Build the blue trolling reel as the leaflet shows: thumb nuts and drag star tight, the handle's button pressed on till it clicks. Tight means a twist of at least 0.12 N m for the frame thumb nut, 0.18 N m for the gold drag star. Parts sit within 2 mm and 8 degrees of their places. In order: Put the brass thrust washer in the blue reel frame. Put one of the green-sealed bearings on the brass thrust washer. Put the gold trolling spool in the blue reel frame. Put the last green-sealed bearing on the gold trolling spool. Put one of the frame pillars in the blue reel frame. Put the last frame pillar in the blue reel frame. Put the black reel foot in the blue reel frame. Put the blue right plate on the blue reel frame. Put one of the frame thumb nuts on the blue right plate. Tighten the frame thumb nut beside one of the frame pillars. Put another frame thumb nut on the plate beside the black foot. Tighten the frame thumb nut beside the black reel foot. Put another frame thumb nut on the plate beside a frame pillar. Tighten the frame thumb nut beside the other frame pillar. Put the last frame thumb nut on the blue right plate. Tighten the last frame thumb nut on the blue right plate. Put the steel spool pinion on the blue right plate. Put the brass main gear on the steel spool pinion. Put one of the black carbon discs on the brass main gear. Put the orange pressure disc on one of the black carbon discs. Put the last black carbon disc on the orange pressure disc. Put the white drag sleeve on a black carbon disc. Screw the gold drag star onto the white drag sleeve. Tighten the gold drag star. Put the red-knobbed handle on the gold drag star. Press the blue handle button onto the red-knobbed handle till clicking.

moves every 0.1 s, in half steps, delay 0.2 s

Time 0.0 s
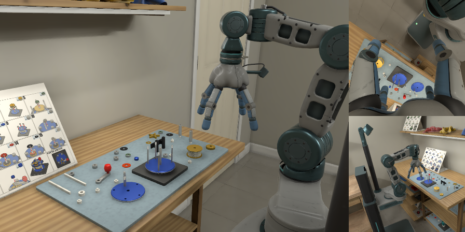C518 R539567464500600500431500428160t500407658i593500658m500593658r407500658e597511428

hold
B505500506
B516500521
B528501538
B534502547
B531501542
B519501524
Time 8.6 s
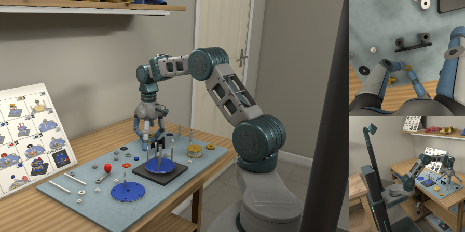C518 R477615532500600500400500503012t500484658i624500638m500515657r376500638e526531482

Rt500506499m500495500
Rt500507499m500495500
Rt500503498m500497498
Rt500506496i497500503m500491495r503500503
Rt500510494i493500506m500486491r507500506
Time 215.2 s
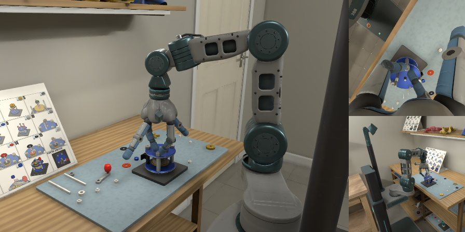C518 R490594465500600500419500559009t500486657i624500638m500514658r376500638e558510449

R498502499502386501500t500505500m500494500
R500502500501434498500t500504500m500496499
R500504500501490498500t500506497i499500501m500490495r501500501
R500504500501552498500t500511494i495500504m500483490r504500504
R500504500500598500500t500514491i493500506m500478486r507500506
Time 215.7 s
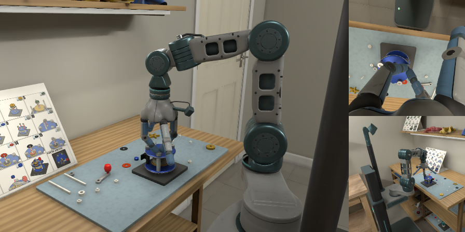C518 R490593465499600500405499468000t500491658i624500638m500509658r376500638e558510449

R500504500498620499500i493500506r507500506
R500504500500622500500i493500505r507500506
R500504500500622500500i493500505r507500505
R500504500500622500500i493500505r507500505
R500504500498622499500i493500505r506500504e501504506
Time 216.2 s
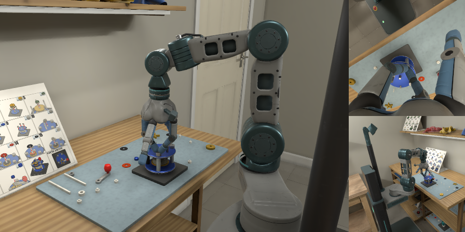C518 R490594465500600500410500544000t500492657i617500644m500508657r383500645e558510448

R500504500498616499500i493500505r507500505
R500504500499574502500i493500504r507500504
R500504500500530500500i494500504r505500503
Rr501500500
Ri496500502r502500501
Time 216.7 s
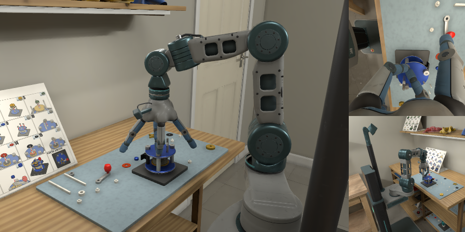C518 R490594465500600500484500599000t500492657i607500651m500508657r393500652e558511449

Ri499500500r503500502
R500502500500498500500t500513493i502500498m500481488r501500501
R500502500500492500500t500505496i512500493m500490494r491500494
R500502500500466500500t500497499i516500489m500502498r484500489
R500502500500424500500t500494500i516500489m500506500r485500489
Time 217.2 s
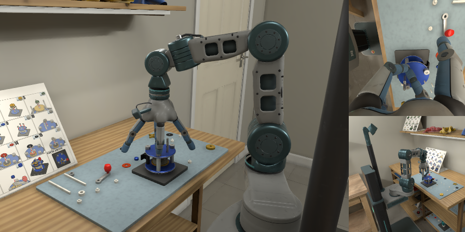C518 R490594465500600500485500599000t500492657i603500653m500508657r397500654e558511449

R500500500500392500500t500494501m500507501r488500491
R500500500500382500500t500496501i507500494m500505501r491500493
R500500500500380500500i505500495
R500500500501380498500
R500500500501380498500t500505500m500495500
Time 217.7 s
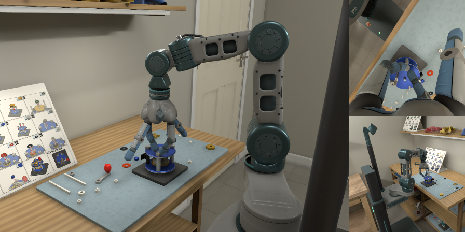C518 R490594465499600500418500558009t500486657i621500641m500514657r378500640e558510449

R500502500500380500500m500496500
R500502500500410500500t500505500m500495500
R500500500500462500500t500505500m500495500
R498502499500524500500t500505500m500495500
R498504499500578500500t500505497m500493496
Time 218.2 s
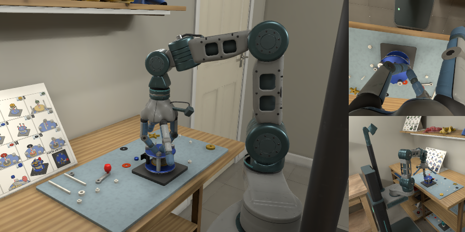C518 R490594465500600500405500468002t500490658i624500638m500511658r376500638e558510449

R498504499500584500500t500514491i497500502m500480487r503500502
R498504499500548500500t500521485i494500505m500469476r506500505
R500504500500516500500t500524484i493500506m500466474r507500506
Ri493500505r507500505
Ri493500505r507500505
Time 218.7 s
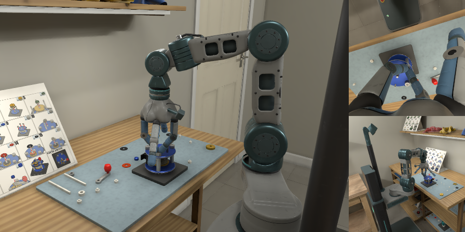C518 R490594465499600500401499512000t500492657i620500641m500508657r380500641e558510449

R500502500500510500500i493500505r507500505
R500502500500550500500i493500505r507500505
R500502500500586500500i493500505r507500505
R500502500500568500500i493500504r507500504
Ri493500504r507500504
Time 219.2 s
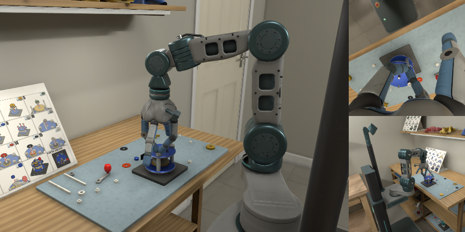C518 R490594465499600500406499534000t500492657i610500649m500508657r390500649e558510449

R500502500498506499500i493500504r508500504
Ri493500504r508500504
R500502500500502500500
R500506500500518500500
R500510500500550500500
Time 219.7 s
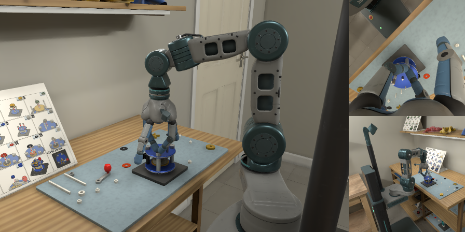C518 R490594465500600500415500553000t500492657i599500655m500508657r401500655e558510449

R500512500500572500500
R500512500500580500500
R500512500498564499500
R499512502498534499500
hold
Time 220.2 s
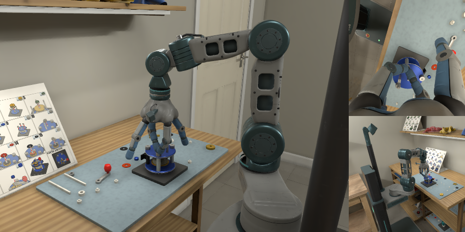C518 R490594465499600500454500589000t500492657i598500656m500508657r402500656e558510448

hold
R500506500
R500504500t500523484m500467474
R500502500t500516489i506500497m500475482r493500497
Rt500503496i518500489m500493494r482500490
Rt500493500i519500488m500506500r480500488
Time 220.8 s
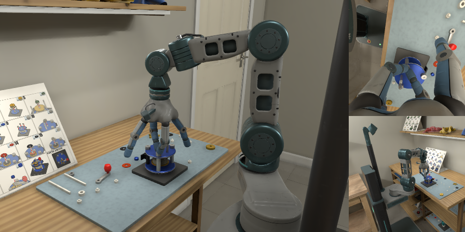C518 R490594465499600500457500590000t500492657i598500656m500508657r402500656e558510448

Rt500492501i515500489m500508501r481500486
R500500500t500492502i511500491m500510502r487500489
Rt500496501i508500493m500509502r494500494
Rt500499500i506500495m500503500r496500496
Rm500499500
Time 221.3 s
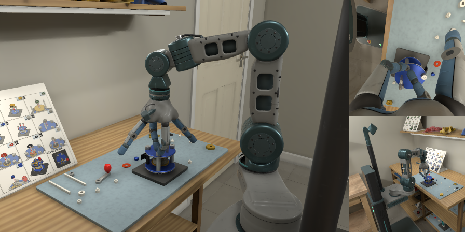C518 R490594465500600500458500591011t500485657i618500643m500514657r380500641e558510448

hold
hold
R500480500
R499458504t500494500m500506500
R503436517t500493500m500507500
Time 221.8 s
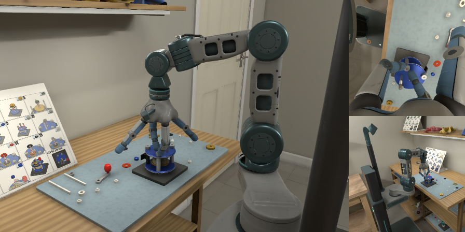C518 R490594465500600500458500591013t500484657i624500638m500516658r376500638e558510449

R504430535
R508444560501498498500
R510472581
R511508593501498498500
R513538591500498500500
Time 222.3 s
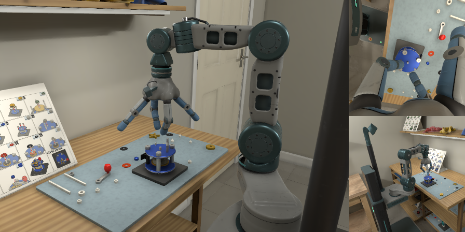C518 R491578477500600500457500590027t500477658i624500638m500523658r376500638e558510449

R511558583
R510568574503498500500
R508576560503498500500
R505578544
R504570525
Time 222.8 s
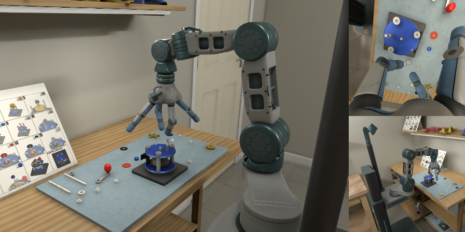C518 R494591496500600500455500590027t500477658i624500638m500523658r376500638e553512455

R502556511
R500538503
R499524502
R500514500
hold
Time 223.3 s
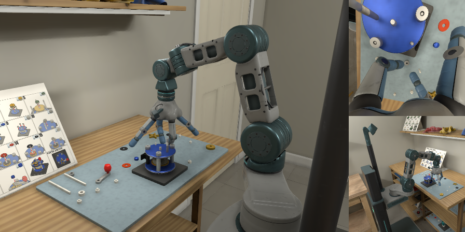C518 R494605501500600500455500589027t500477658i624500638m500523658r376500638e548514460

hold
hold
hold
R500518500
R500534500
R500536500
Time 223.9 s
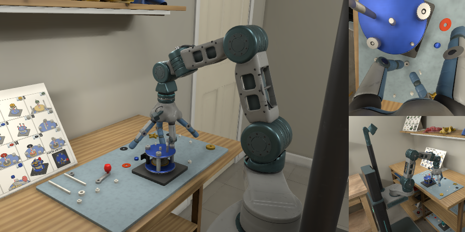C518 R494607501500600500455500589027t500477658i624500638m500523658r376500638e548514461

R500526500
hold
R500504500
hold
R501500498
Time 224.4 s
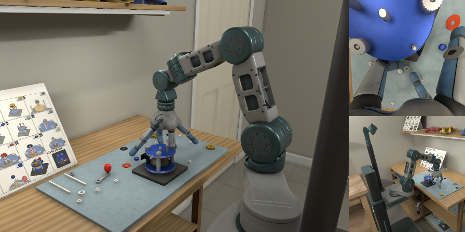C518 R494614501500600500455500589027t500477658i624500638m500523658r376500638e545515462

hold
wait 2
Rt500505500m500494500
hold
Rt500505500m500494500
Rt500505500m500494500
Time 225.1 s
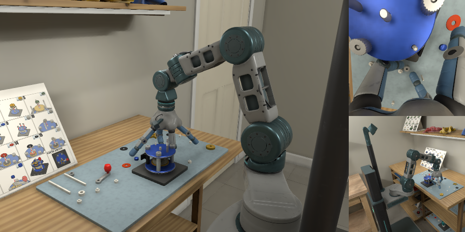C518 R494613501500600500455500589023t500479658i624500638m500521658r376500638e546515462

Rt500505500m500494500
Rt500505500m500494500
Rt500505500m500494500
Rt500503498m500495497r500500501
Rt500505497i496500503m500491495r503500503
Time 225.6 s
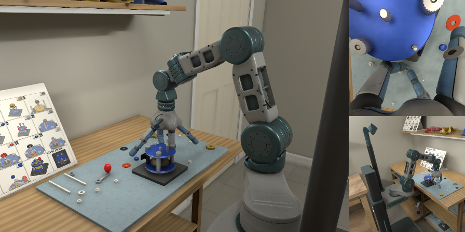C518 R494613501500600500455500589009t500486658i624500638m500514659r376500638e546515462

Ri495500505m500491494r505500505
Rt500505498i493500506m500491496r506500505
Rt500505499i494500505m500493497r505500504
Rt500505498i495500504m500492496r504500503
Rt500506497i495500504m500490495r506500505
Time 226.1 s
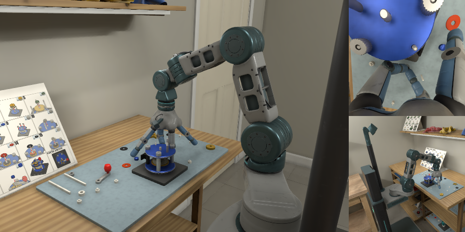C518 R494613501500600500455500589000t500490656i619500643m500508656r381500642e546515462

Ri495500504m500489494r507500505
Rt500507496m500488493
R500498500t500508496m500487493r503500502
R500492500m500486492r504500503
R499486502t500509495m500485491r506500503
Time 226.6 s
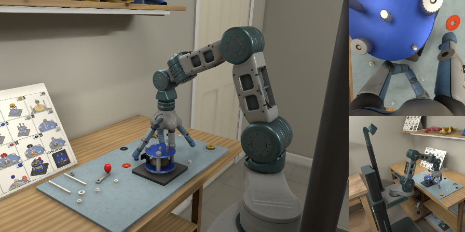C518 R494613501500600500455500589000t500491656i612500648m500508656r389500648e546515462

R500480500500498500500t500510494m500484490r505500503
R500472500500496500500t500511494i499500501m500483489
R498462499500494500500t500512493m500482488r506500503e515498493
R496444495500484500500e519498491
R496428492500470500500
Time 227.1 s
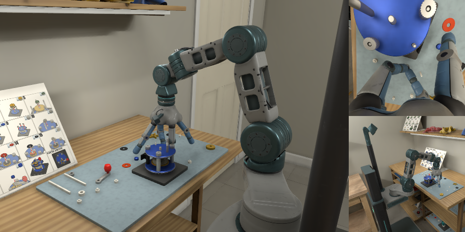C518 R494607501500600500453500588000t500491656i611500649m500508656r395500652e548514461

R495416489500458500500i499500501r505500502
R492416487498448499500
R490430483498430499500
R488448479498414499500
R487460473500406500500
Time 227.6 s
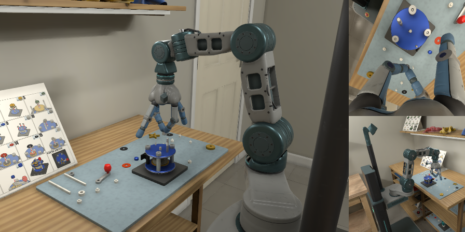C518 R493588498500600500426500567000t500491656i610500650m500508656r402500655e552513457

R487464473500406500500
R487474473501404498500
R486484475501400498500
R487496473498398499500
R489504475498400499500
